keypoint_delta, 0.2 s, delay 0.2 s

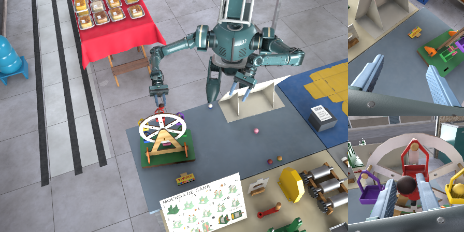R -191 1296 1083, 16 15 -98, -97 -15 -18, 32. L 231 1207 1033, -46 68 -58, -78 0 62, 68. Base. Camera 1631, -7 79 61, 100 9 0

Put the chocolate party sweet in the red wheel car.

R493505486487460493494475501 L500500500 B500500500
